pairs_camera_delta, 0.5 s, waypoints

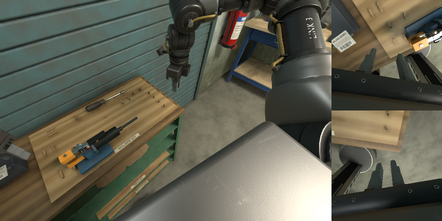R 46 -103 587, 0 62 79, 43 -71 56, 19. L -450 134 404, 1 61 79, 100 0 -1, 46. Base. Head -30 52. Camera 590, 0 -62 -79

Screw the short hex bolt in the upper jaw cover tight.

R: position x=+1 y=+0 z=+0 | L: position x=-18 y=+6 z=-8 rotation rx=+0.1 ry=-3.0 rz=-3.2 | base forward=+0 left=+0 turn_left=+0.0
